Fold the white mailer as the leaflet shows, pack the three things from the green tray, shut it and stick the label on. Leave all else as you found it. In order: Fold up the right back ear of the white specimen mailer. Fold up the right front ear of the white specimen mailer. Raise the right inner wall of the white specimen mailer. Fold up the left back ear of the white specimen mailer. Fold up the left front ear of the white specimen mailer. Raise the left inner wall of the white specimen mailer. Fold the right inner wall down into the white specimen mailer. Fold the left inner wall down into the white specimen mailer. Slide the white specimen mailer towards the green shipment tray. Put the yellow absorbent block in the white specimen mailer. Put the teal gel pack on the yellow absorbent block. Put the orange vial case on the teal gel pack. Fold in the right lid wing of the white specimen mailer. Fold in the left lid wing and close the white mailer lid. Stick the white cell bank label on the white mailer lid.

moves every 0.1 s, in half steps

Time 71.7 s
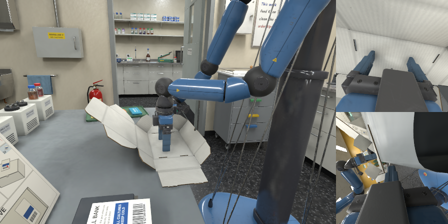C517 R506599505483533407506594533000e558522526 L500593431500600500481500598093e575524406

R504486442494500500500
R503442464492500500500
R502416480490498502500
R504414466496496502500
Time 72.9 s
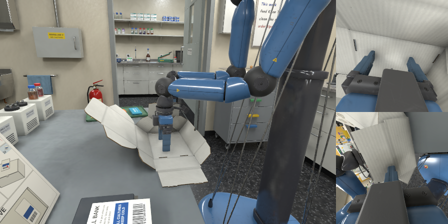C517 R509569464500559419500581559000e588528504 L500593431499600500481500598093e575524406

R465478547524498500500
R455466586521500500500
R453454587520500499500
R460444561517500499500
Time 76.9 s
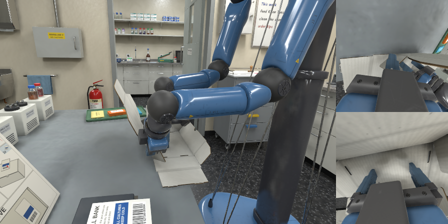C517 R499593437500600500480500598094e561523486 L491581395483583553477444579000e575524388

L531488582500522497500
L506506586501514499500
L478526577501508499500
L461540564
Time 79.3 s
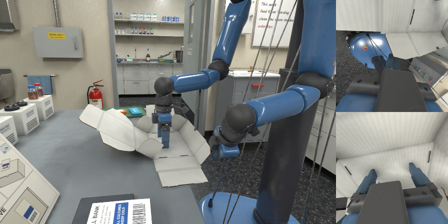C517 R499593437500600500480500598094e561523486 L546591403494583555491445583000e619526407

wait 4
L494502497
hold
hold
L496500499
hold
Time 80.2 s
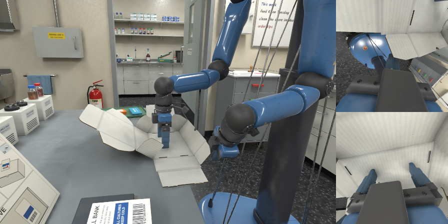C517 R499593437500600500480500598094e561523486 L546591403493583555491444583000e618526407

hold
L470492497
L443480494501498499500
L429470489501494499500
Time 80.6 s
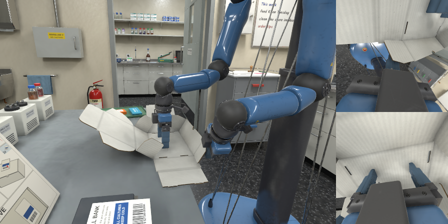C517 R499593437500600500480500598094e561523486 L538588402493583555489444582000e614527404

L425468491500492500500
L424470512500492500500
L431476540500490500500
L449488562
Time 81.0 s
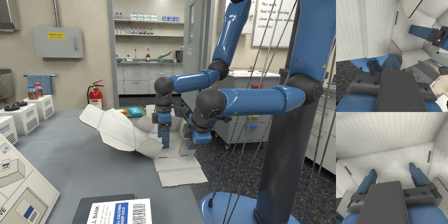C517 R499593437500600500480500598094e561523486 L523582407490583554484445582000e606528399

L472500575501496501500
L498514577
L517526567
L516520539
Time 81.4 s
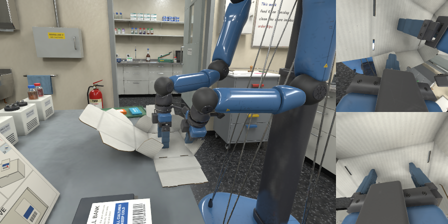C517 R499593437500600500480500598094e561523486 L524585423489583554484444581000e609528399

L502506504
L485488457
L478476418
L497484397504498501500
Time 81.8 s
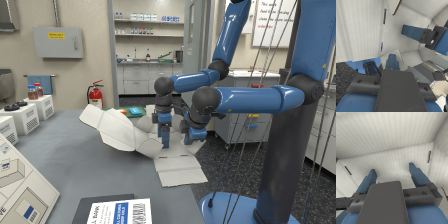C517 R499593437500600500480500598094e561523486 L522582411488582555484443581000e606528399

L522500393511494502500
L533510395523484507500
L531512398532474513500
L528512401536470514500
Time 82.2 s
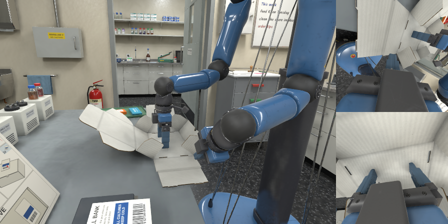C517 R499593437500600500480500598094e561523486 L529583388473569568478427565000e605528400

L526512400538470515500
L525518401539470517500
L521526411538474515500
L510540447526484510500
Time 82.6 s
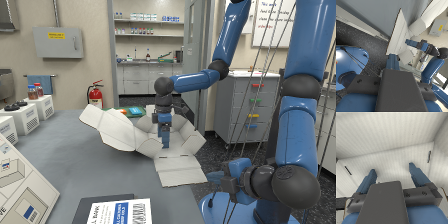C517 R499593437500600500480500598094e561523486 L535587369451543576477410537000e597528390

L501554484515494508500
L496560502510498507500
L491552513509498505500
L483532539507498504500
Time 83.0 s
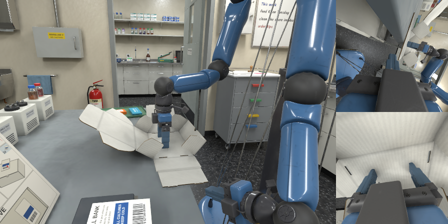C517 R499593437500600500480500598094e561523486 L534599371447534578482406528000e592525377

L479502556506500503500
L485448543507502504500
L491408527509502505500
L489404539501504501500
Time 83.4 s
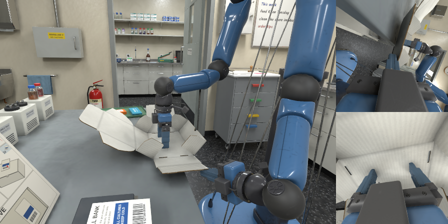C517 R499593437500600500480500598094e561523486 L531586380448529580485404524000e596528389

R501522501 L482414559496508496500
L474434571490510493500
L468454574484512491500
L464470575481512488500
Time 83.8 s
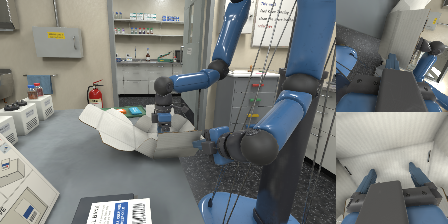C517 R499593437500600500480500598094e561523486 L526572396457541580481409536000e605528401

L463480577477512487500
L464488578475510488500
L467492572475508488500
L478486507477504490500
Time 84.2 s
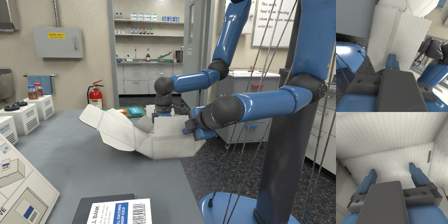C517 R499593437500600500480500598094e561523486 L520569411467559574476420555000e610528402

L488476433480502490500
L491464400480500490500
L490452401481500491500
L485444433485500492500
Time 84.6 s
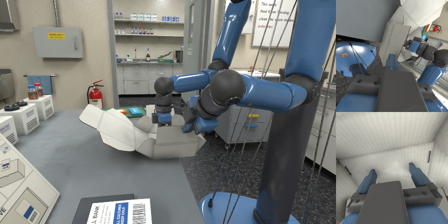C517 R499593437500600500480500598094e561523486 L518560392472572564471430566000e602528398

L482442470490500493500
L487464491
L493490496
hold
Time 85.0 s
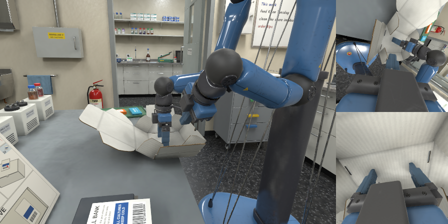C517 R499593437500600500480500598094e561523486 L516553390473574561470433568000e597528395

L497502497
L496504499499502501540
L486512509485524508540
L473522521470548516540
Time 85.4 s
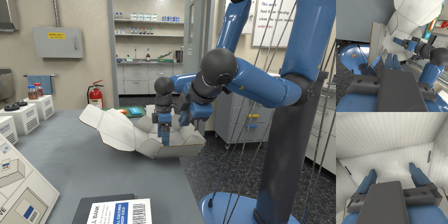C517 R499593437500600500480500598094e561523486 L514555391477578558483438577010e596528394

L464526527461560522540
L462528527459566525540
L460530526460570523540
L460528523460570520540
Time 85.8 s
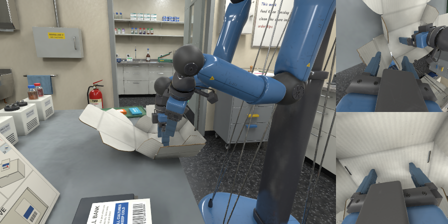C517 R499593437500600500480500598094e561523486 L507561397488591540535466587068e589527394

L461526519461572516533
L462524515465576512500
L462524509468576506500
L462524506468576503500
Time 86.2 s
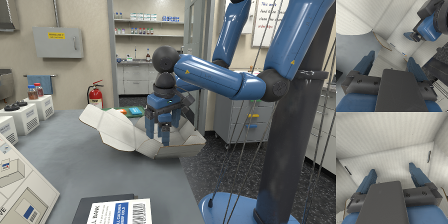C517 R499593437500600500480500598094e561523486 L499566401498598518581491558094e579525395

L461522508466576504500
L462522509469572504500
L476536505483546498500
L493550502495516490500
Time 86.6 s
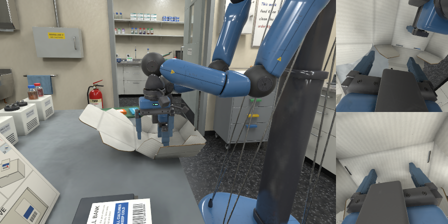C517 R499593437500600500480500598094e561523486 L493573402503600500598497520094e571523399

L513532501501500490500
L531502504503498494500
L541490508503500494500
L543490509502500491500
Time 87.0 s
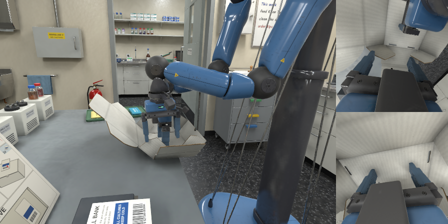C517 R499593437500600500480500598094e561523486 L500573404508600501598492520094e574524399

L542494511502500486500
L543498512503500484500
L543504512504500487500
L539508511502500491500
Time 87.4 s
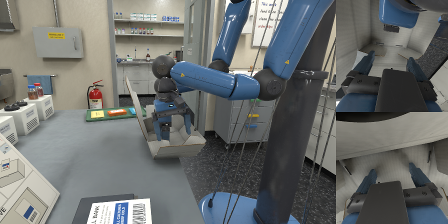C517 R499593437500600500480500598094e561523486 L510573406516599503597483519094e578525399

L526512507500500500500
L510514504499500507500
hold
L499506499500500500500
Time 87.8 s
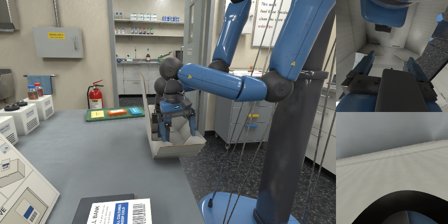C517 R499593437500600500480500598094e561523486 L513574407513599503597487520094e584526399

L496506499500500500500
hold
hold
L490510499500500503460
